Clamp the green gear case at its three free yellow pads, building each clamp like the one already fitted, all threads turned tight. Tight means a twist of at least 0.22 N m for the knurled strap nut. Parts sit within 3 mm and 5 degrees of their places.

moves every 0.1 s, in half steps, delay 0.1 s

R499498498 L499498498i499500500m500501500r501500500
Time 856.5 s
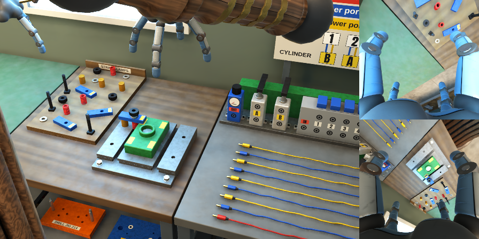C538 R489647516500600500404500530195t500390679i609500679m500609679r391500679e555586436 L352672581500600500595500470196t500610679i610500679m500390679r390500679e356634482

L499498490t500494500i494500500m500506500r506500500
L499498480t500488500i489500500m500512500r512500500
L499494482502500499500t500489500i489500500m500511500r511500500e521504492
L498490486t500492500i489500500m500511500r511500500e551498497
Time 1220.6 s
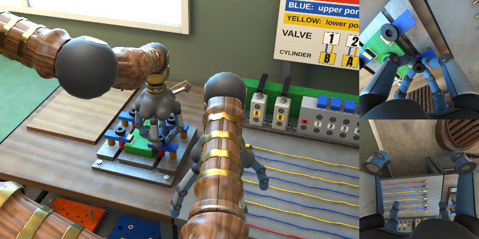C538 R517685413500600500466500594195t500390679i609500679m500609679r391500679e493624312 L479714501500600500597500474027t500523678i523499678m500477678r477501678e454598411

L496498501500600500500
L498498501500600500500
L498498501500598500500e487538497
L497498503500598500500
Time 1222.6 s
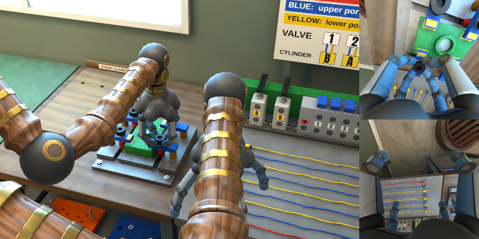C538 R517685413500600500466500594195t500390679i609500679m500609679r391500679e493624312 L479714501500600501444499583027t500523678i523500678m500477678r477501678e424652412

L496498501498538501500
L498496501500508500500
hold
Li474503485m502526484
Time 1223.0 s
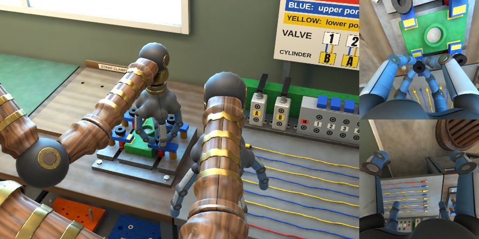C538 R517685413500600500466500594195t500390679i609500679m500609679r391500679e493624312 L479714501500600500477500597027t500523678i523500678m500477678r477501678e420658416

Lt500487493i481502490m501519489r520498489
Lt500496498i494500497m500506497r506500497
Lt500501500i500499500m500499500r499500500
L496498501500498500500t500501500i501500500m500499500r499500500
L496498501500494500500t500502500i501500500m500499500r499500500
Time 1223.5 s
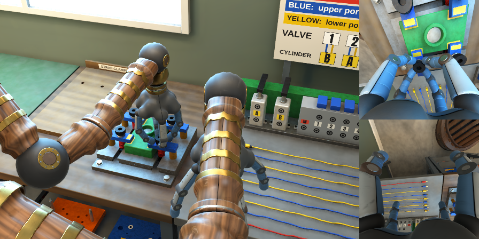C538 R517685413500600500466500594195t500390679i609500679m500609679r391500679e493624312 L479714501500600500476500597030t500525678i525499678m500475678r475500679e421658416

L496498501500488500500t500502499i502500499m500499499r498500499
L499498502500474500500t500503499i503500499m500497499r497500499
L499498502499440498500e530462482
L498500501499408498500t500501500
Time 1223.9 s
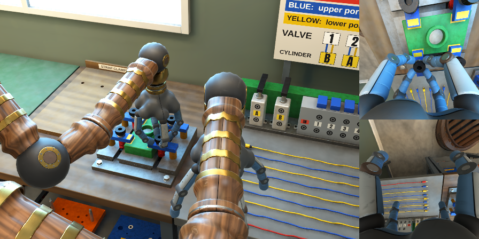C538 R517685413500600500466500594195t500390679i609500679m500609679r391500679e493624312 L479714502500600500466500594035t500528678i527499678m500473678r473500678e422656415

L498500499500396500500t500501501m500498501r498500501e545438474
L498498501501396502500t500501501i501500501
L498498501500396500500t500501501i502500501m500498501e541438485
L496498501500396500500t500501500
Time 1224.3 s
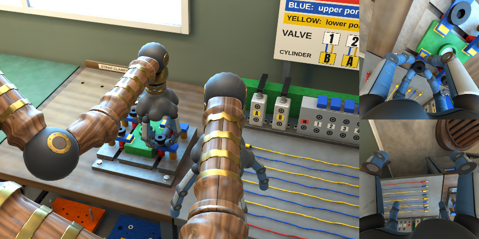C538 R517685413500600500466500594195t500390679i609500679m500609679r391500679e493624312 L479714501500600500411500546039t500529678i529499678m500471678r471500679e430644409

L496498501500396500500t500501500r499500500e539440492
L497498503501396502500
L498498501500396500500
L498498501500396500500e531444500
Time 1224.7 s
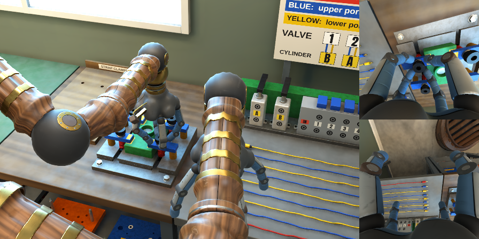C538 R517685413500600500466500594195t500390679i609500679m500609679r391500679e493624313 L479714502500600500405500469042t500531679i530499679m500470679r470500679e438631406

L498498501500398500500
L498498501500400500500
L497498503500400500500e527452507
L497498503500400500500
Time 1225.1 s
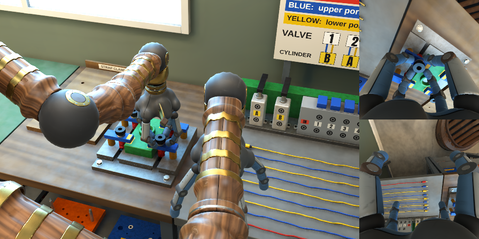C538 R517685413500600500466500594195t500390679i609500679m500609679r391500679e493624312 L479714501501600500454500411042t500531679i530499679m500470679r469500679e444620406

L498498501500402500500
L498498501500402500500e524454512
L498498501500400500500
L498498501500400500500
